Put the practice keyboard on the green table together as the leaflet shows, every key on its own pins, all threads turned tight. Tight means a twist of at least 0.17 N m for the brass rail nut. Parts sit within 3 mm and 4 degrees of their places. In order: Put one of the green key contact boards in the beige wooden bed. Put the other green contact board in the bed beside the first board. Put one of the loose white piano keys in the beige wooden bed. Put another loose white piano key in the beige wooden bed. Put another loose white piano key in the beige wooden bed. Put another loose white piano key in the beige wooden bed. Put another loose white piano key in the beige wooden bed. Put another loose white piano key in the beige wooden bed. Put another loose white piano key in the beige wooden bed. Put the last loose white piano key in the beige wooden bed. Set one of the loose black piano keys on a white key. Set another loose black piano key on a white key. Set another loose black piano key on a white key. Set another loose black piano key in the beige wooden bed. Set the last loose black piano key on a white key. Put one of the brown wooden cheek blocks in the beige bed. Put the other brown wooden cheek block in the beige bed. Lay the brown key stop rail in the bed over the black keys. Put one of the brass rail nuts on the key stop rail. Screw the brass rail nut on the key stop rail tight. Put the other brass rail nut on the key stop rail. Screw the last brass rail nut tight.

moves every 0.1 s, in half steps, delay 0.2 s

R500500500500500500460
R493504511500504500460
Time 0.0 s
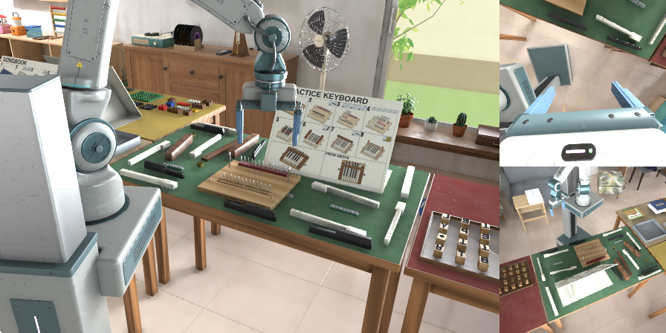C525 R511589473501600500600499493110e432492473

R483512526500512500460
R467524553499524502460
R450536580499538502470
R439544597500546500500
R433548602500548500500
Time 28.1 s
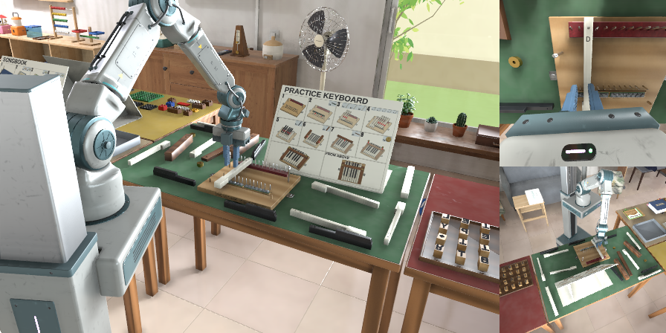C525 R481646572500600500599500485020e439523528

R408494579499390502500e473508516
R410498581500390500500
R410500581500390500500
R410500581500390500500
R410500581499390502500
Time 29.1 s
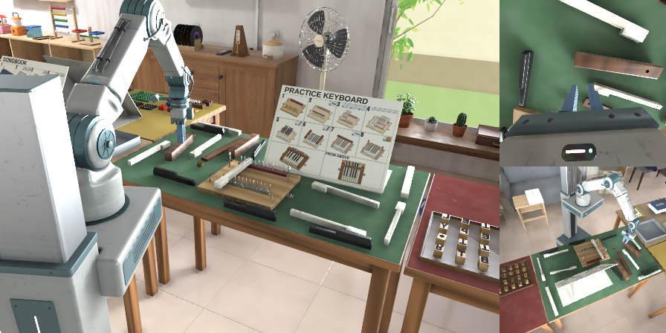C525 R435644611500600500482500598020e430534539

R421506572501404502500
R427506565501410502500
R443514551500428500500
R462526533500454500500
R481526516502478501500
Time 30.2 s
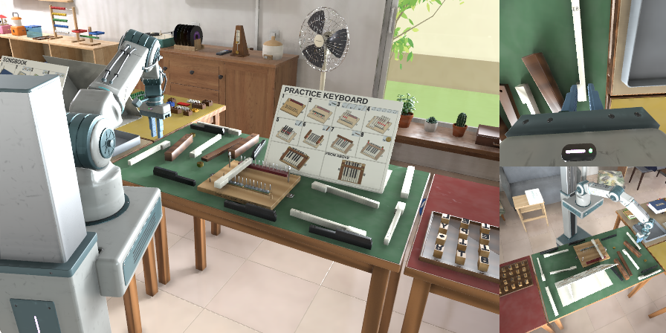C525 R413649630500600500410500544020e424555550

hold
R495508486500500500505
R487516472
R480528459e492472492
R477536456
R484542467
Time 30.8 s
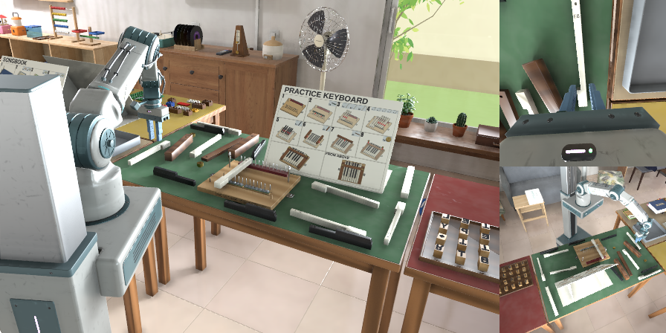C525 R410652625500600500410500544025e423551549

R494536484
R499522496
hold
hold
hold
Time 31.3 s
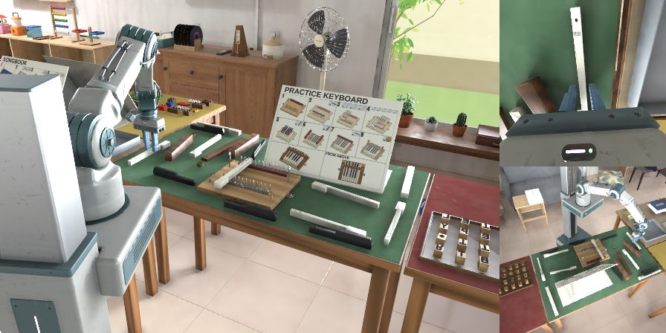C525 R408660621500600500410500544025e422551549

R500500500500502500475
hold
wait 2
R500496500
R502478501
R505454497500504500500
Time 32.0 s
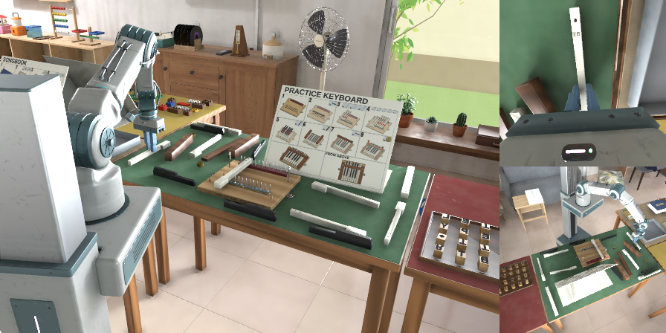C525 R408659621500600500411500545012e422551549

R518422486500520500500
R539402471500540500500
R566412454500568500500
R585438438499590502500
R595468430498602501500
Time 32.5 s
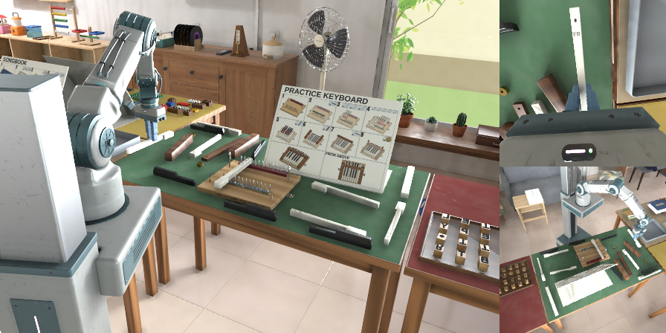C525 R414643617500600501421500562012e425535541

R598484429498606499500
R598496429498606499500
R598498429498606499500e509466467
R600498430498606499500e508472471
R598498429499604498500e509476473
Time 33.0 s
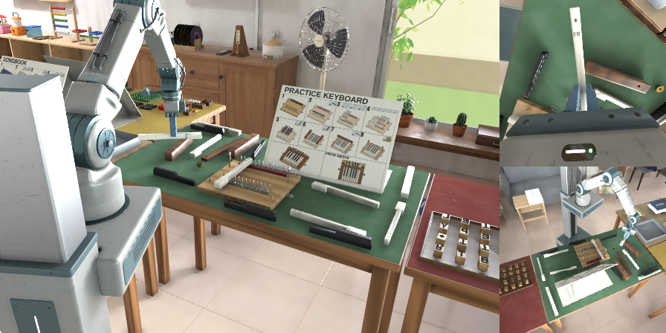C525 R439637600499600500503500600012e430522530

R598500429499604498500e514482477
R598500429500606500500e515486481
R598500429500606500500
R595500430500604500500
R592502434498598499500
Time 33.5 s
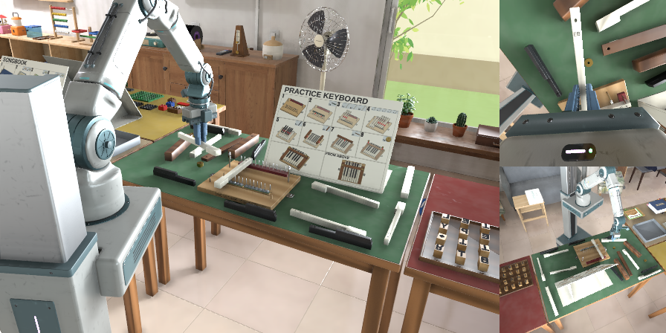C525 R467637580500600500588500547012e434518525

R588506437498594499500
R580514443498586499500
R572520449501576498500
R549532465501552498500
R526538480500528500500
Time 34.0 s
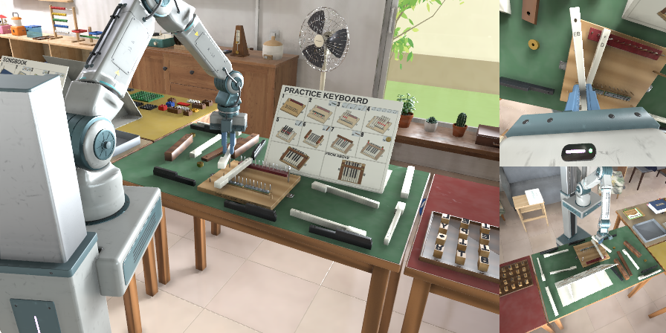C525 R488639566500600500597500474012e441520524

R510530492498510499500
R502516499
hold
R498502501502500501500
R500500500
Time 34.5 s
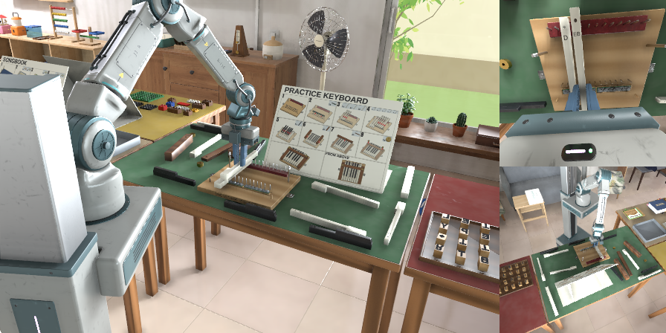C525 R493645562500600499590500456012e444523526

hold
hold
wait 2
R502500499500502500500
R505502497
R505504495500504500500
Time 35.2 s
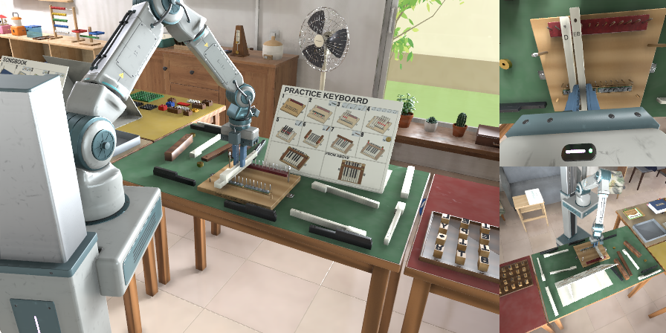C525 R493645562500600500590500456012e444523526

R505506497
R502510499
R500512500
R500512500
R500510500
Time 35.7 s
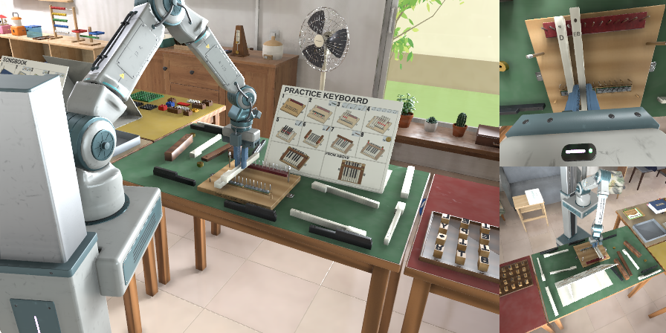C525 R494648561500600500589500454012e445524527

R500512500
R500512500
R500512500
R500512500
R500512500
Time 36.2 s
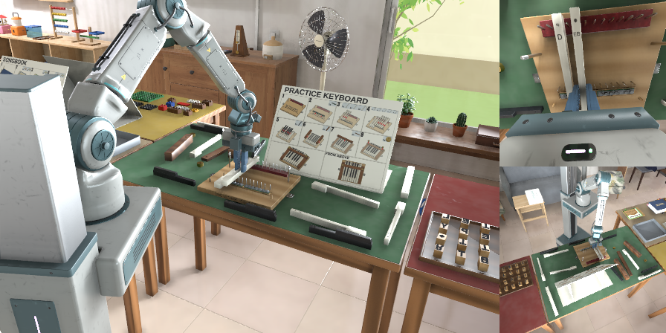C525 R494650561500600500589500454012e446526528

R501510498
R501506498
hold
R500502500
hold
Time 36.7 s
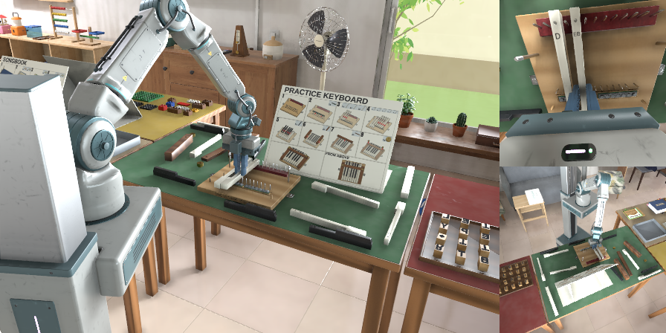C525 R494653561500600500589501454012e447527528

R500500500
R500500500498500499510
R500500500498500499506
R500500500500500500500
hold
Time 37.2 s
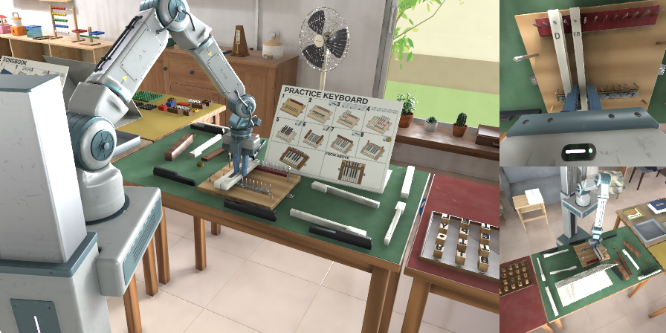C525 R494653561500600499589500454018e447528529

R500484500
R500456500
R500434500
R500426500
R498444501
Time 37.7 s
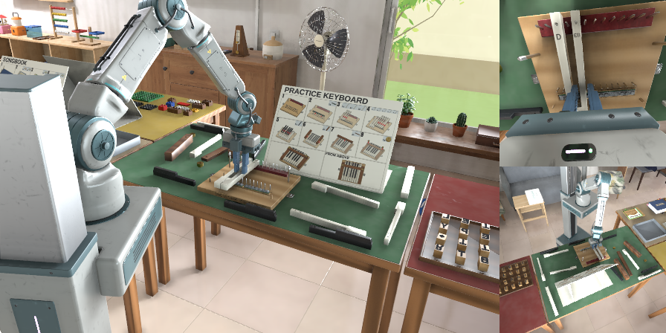C525 R494647561500600500589500454018e445523526

R500472500
hold
hold
hold
B503500500
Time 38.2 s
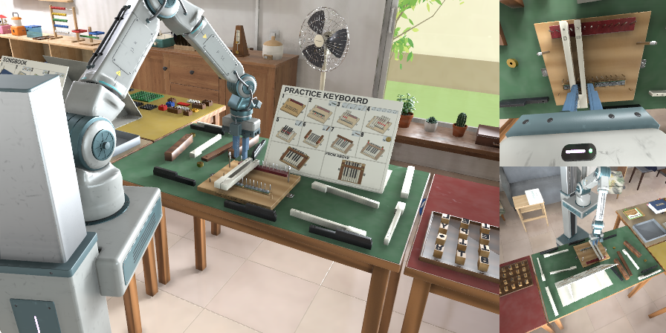C525 R494638561500600500589500454018e442519523

B510500500
R499500502 B516500500
B514500500
hold
hold
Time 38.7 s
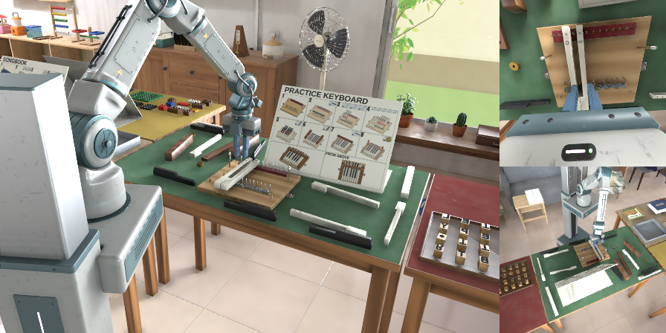C525 R495638566500600500589500454018e443519528

hold
hold
hold
hold
R487502517500500500507
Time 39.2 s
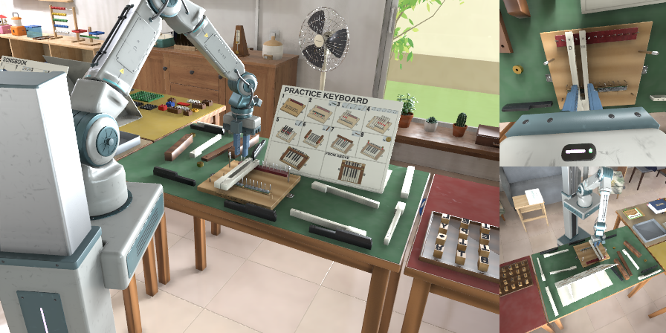C525 R495638566500600500589500454018e443519528

R472504542
R451508574500498500500
R437510597
R427512611500498500500
R424512614500498500500
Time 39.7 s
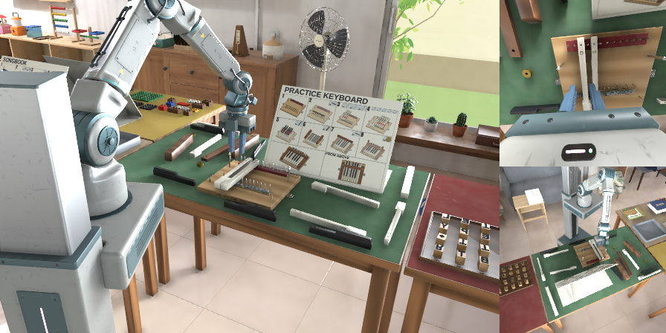C525 R487639577500600500589500454025e437523534

R424512612500498500500
R426512613500498500500
R429512609
R433514604502498501500
R438516593502496501500
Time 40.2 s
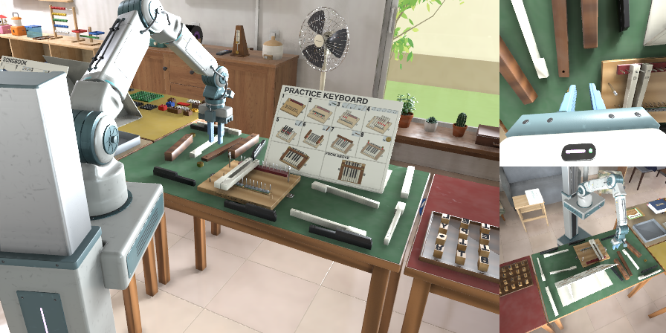C525 R467642606500600499590500456025e427536546

R445520580
R462526558
R479530534
R492520514
hold
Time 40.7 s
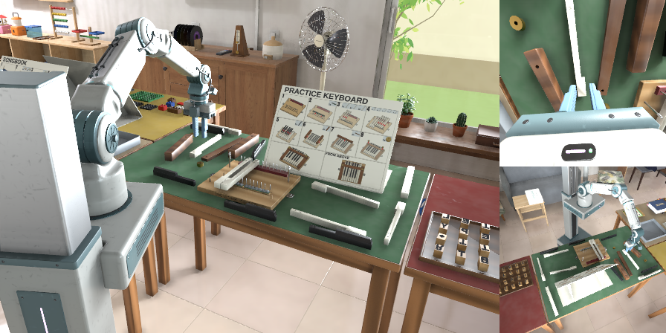C525 R453647626500600499591500457025e423550554

R500500500
hold
hold
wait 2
R507508512
R514518525
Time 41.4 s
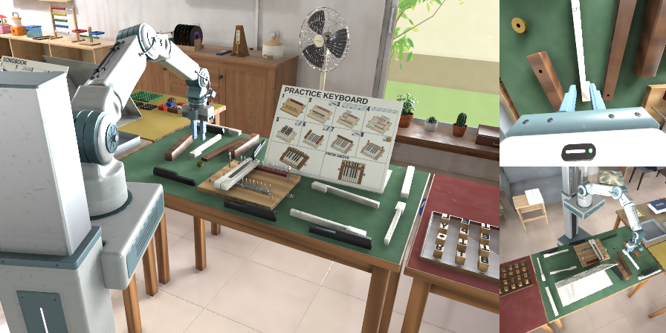C525 R453649627500600500590500457025e423551554

R521532539
R523540544
R516542531
R508536515501500498500
R501520504
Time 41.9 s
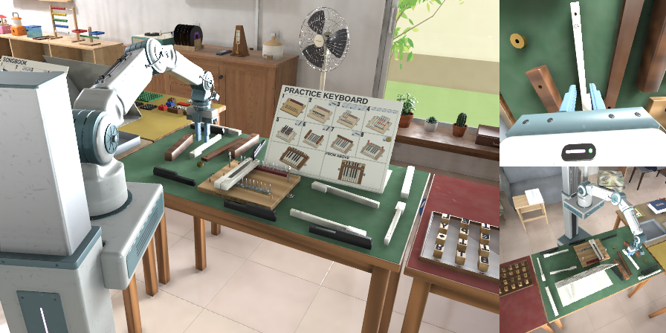C525 R457657635499600499590500457025e428568558

hold
hold
hold
R500498500500500500475
hold
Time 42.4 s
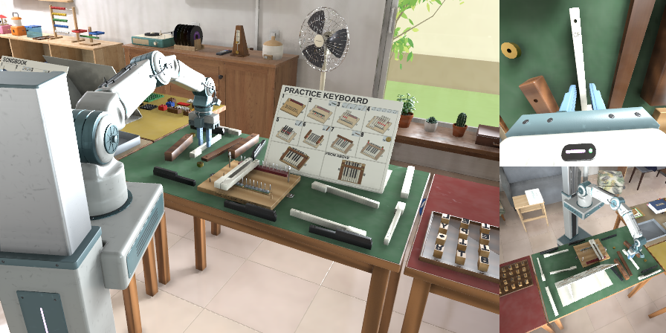C525 R457660636500600500590500457025e428570559

hold
hold
R500496500
R500478500
R501454496
R505418483
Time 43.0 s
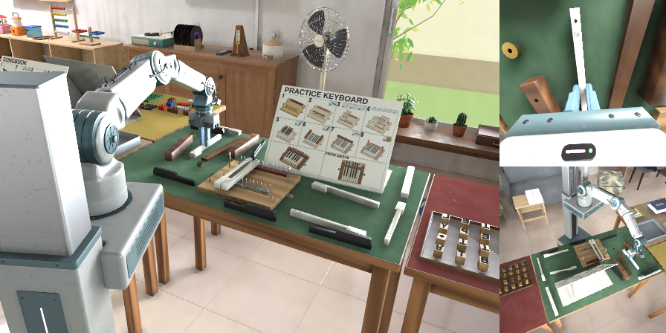C525 R457658636500600500590500457012e428569558

R512398464e484400475
R523408430e483380462
R534438397e490380452
R539470378499502502500e500392446
R541488372
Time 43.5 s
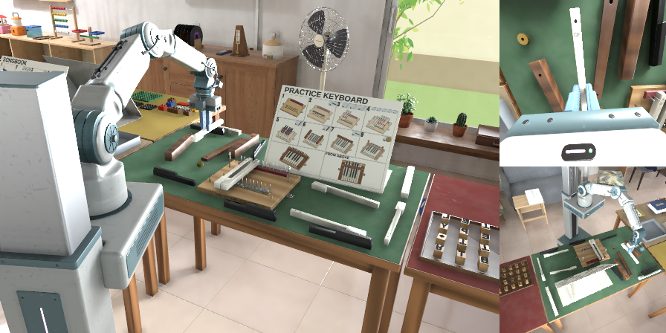C525 R462638623500600500591500458012e425543551

R541498370
R543500371
R543502373498502499500
R542504377
R537510388
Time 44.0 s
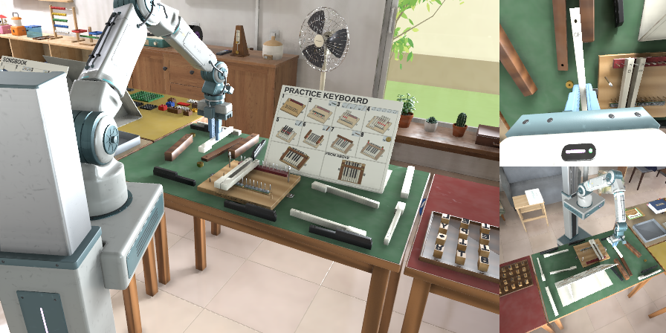C525 R474637586500600500590500456012e430523536

R530520403
R520532435
R511540466
R503532488
R501518496
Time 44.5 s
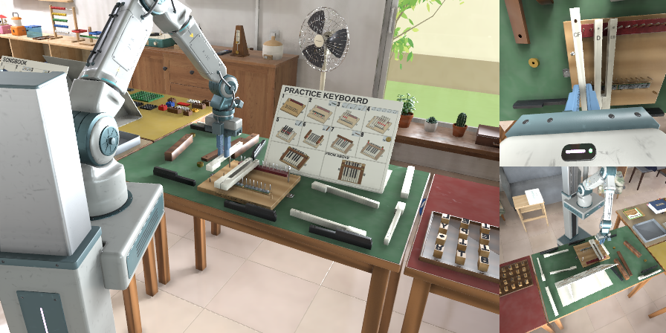C525 R480643569500600500590500456012e437519530

R500506500
hold
hold
hold
hold
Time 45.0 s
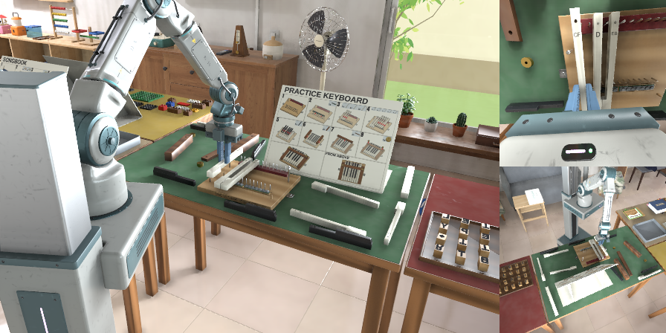C525 R481646568500600500590500456012e438520531

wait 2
R502500499500502500500
R505500497500504500500
R507504498
R504508499500502500500
R502510499
R500512500
R500512500
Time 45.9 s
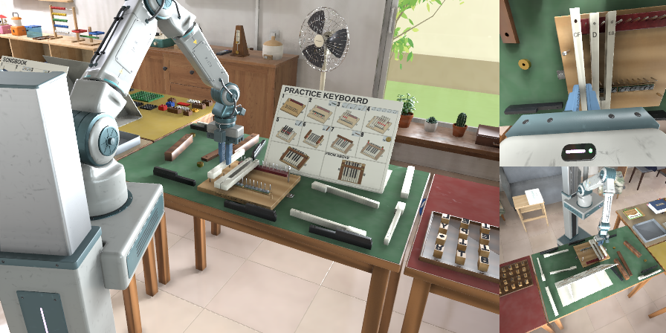C525 R482647568500600500589500454012e438521531

R500512500
R500510500
R500510500
R500512500
R500512500
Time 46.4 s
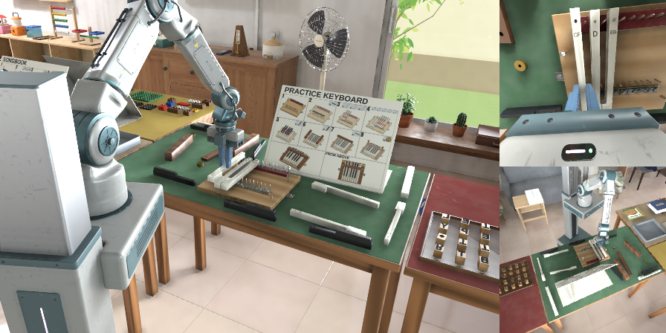C525 R482650568500600500589500454012e440523533

R500512500
R500510500
R501506498
R501502498
hold
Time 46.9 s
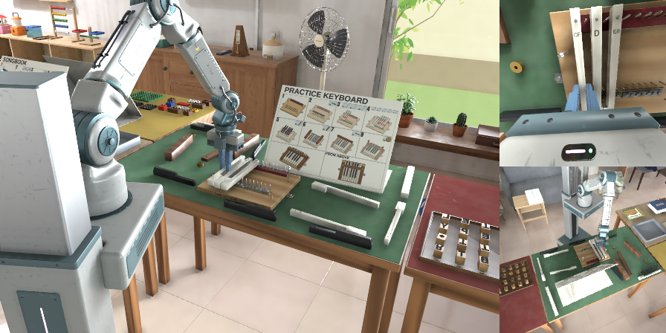C525 R482653568500600500589500454012e441524534

R500500500
hold
R500500500500500500510
R500500500500500500506
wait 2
R502488499
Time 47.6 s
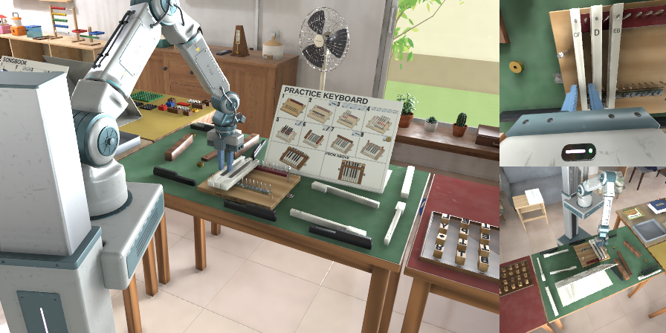C525 R482653568500600500589500454018e441524534

R505470495500498500500
R527458476500486500500
R562462446500468500500
R590474421500454500500e560480448
R601486409499448502500e571490445
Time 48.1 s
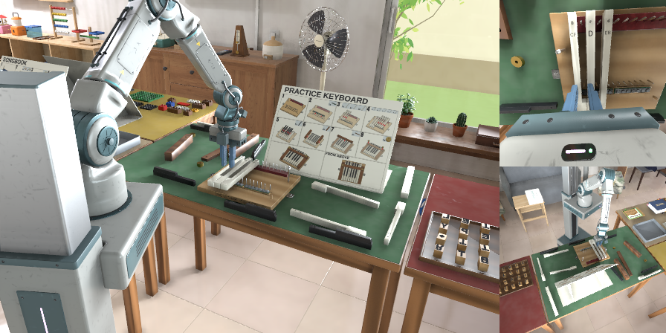C525 R491645561500600500595500468018e443520528

R601494409499448502500e575498444
R603498410500448500500
R603500410500446500500
R601500409500446500500
R603500410500448500500
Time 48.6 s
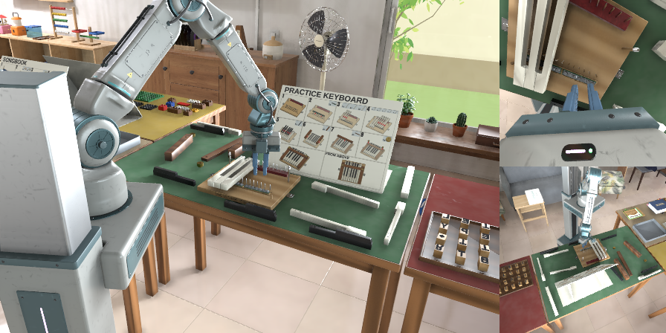C525 R518644538500600500599500515018e463520513

R603500410502448501500
R601500409500446500500
R603500410501446498500
R601500411501448498500
R596502414500450500500
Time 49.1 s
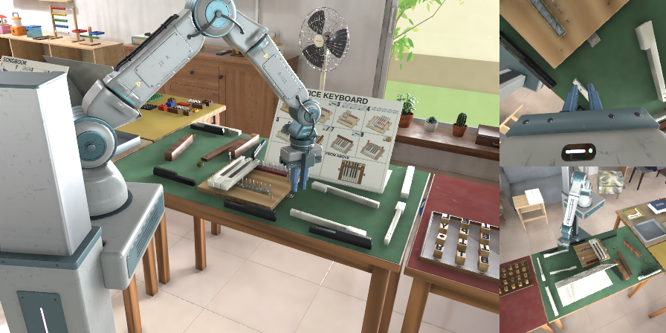C525 R542644517500600500583500555018e481526496

R590504421500454500500
R581508429500458500500
R563514444500468500500
R540524465501478498500
R521524483501490498500
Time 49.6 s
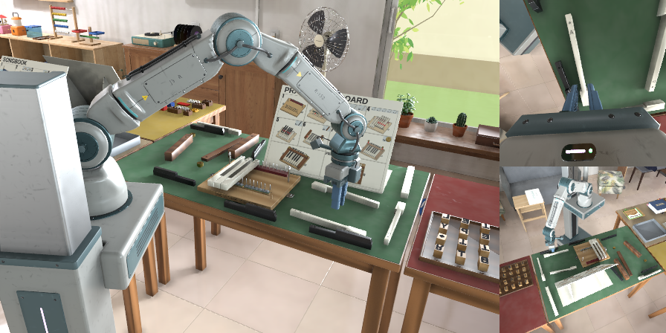C525 R564646498499600500556501583018e494537481

R508514494
R501504498500500500500
hold
hold
hold
hold
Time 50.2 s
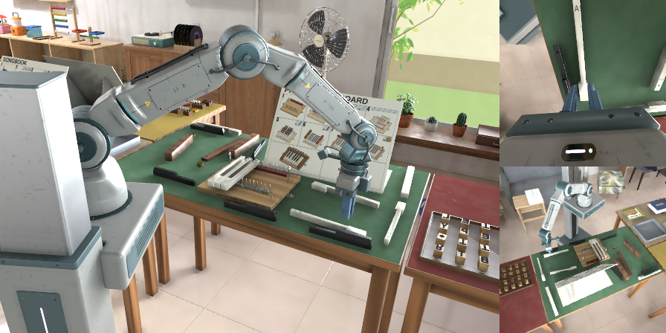C525 R567649495500600500552500585018e496541480

hold
R487506509500500500506
R475516516e493492517
R464530526
R460538526
R470540519
R485534508
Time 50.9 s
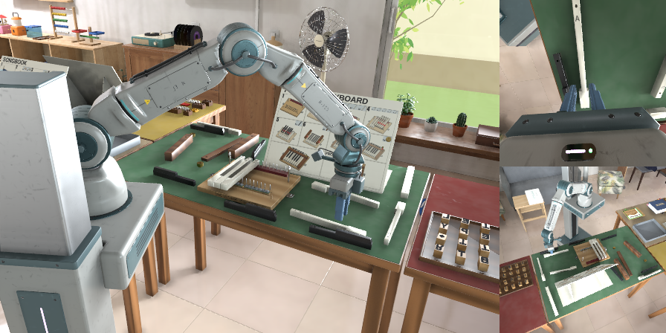C525 R561655500500600500552500585024e495540483

R498522501
hold
hold
hold
hold
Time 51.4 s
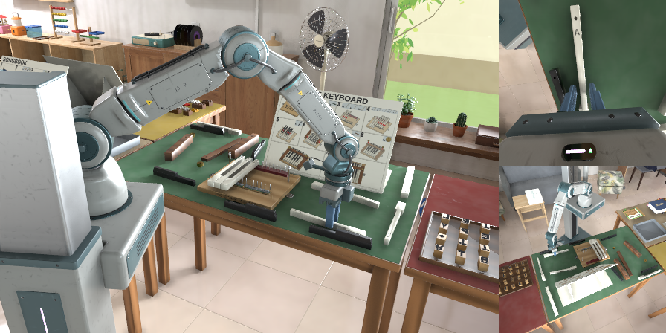C525 R559659501500600500552500585024e496542484

R500500500500500500476
hold
hold
hold
R500496500
R500478500
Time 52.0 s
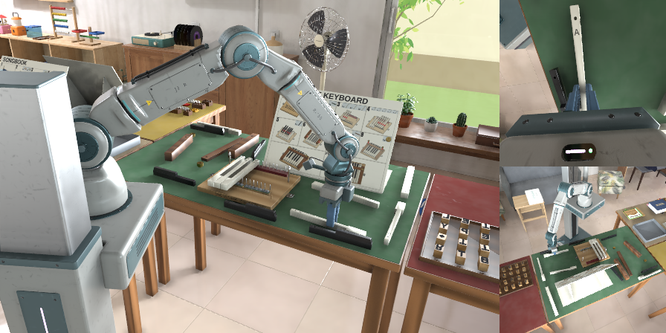C525 R559660501500600500552500585011e496542484

R497456505500504500500
R480430521500518500500
R460414541500534500500
R439424566500552500500
R424448583500566500500
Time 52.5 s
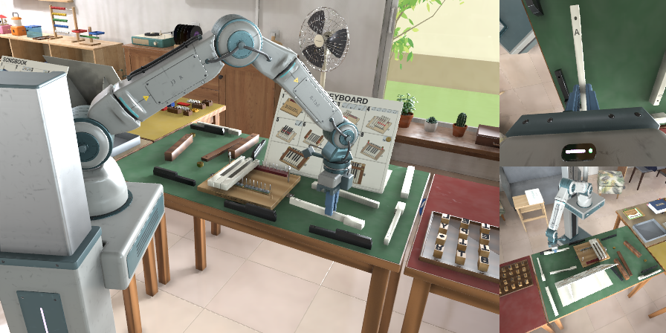C525 R555646505500600500562500578011e489532486

R415474593499574502500
R414488595499576502500
R412496594500576500500
R413500593498576499500
R416502589498574499500e434492575
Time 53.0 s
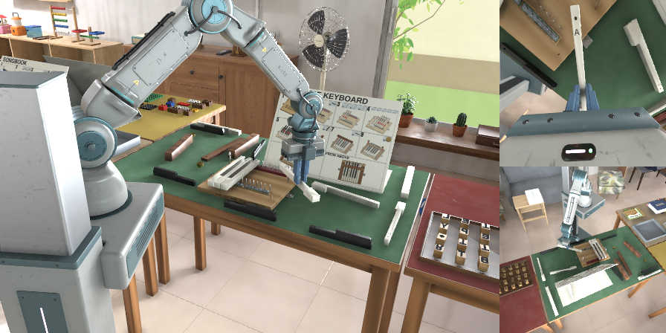C525 R533639528500600500597500525011e473521503

R421504586499570502500e438498570
R429506580500564500500
R438510568500556500500
R456520548500540500500
R474526526500524500500
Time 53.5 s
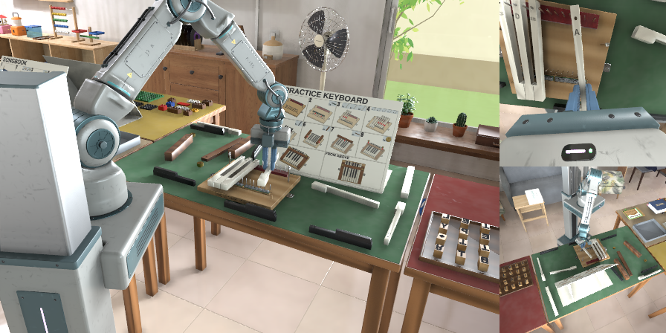C525 R513641549500600500594500466011e457520520

R489524511
R497514503
R500504500502500501500
hold
R500500500
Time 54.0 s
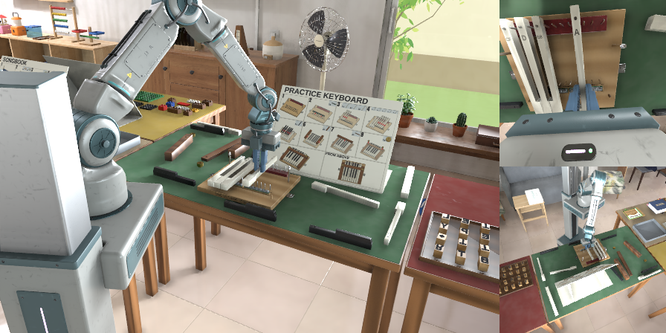C525 R510645552500600500590500456011e456523524

hold
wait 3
R499500502498502499500
R497502503498504499500
R495506505
R497508503
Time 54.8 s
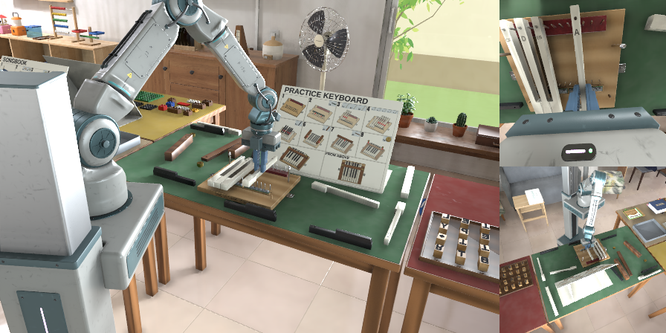C525 R509645553500600500589500455011e456523524

R498510501
R500512500
R500512500
R500510500
R500510500
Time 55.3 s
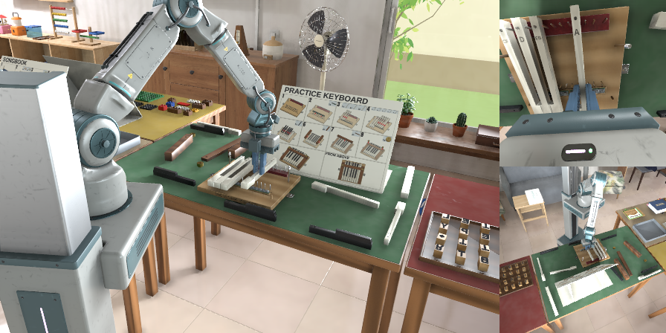C525 R509648553500600499589500454011e456525525

R500512500
R501512498
R500512500
R500512500
R500510500
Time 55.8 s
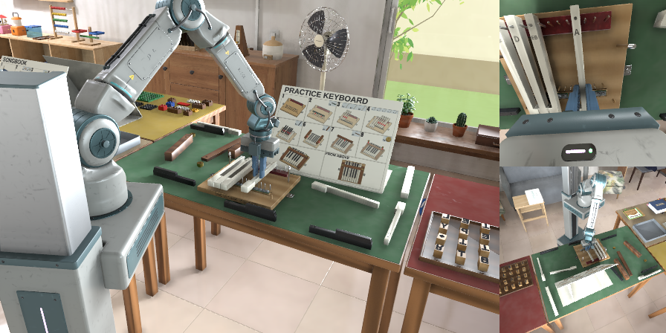C525 R509652553500600500589500454011e457526526

R500508500
hold
hold
hold
R500500500500500500510
R500500500500500500506
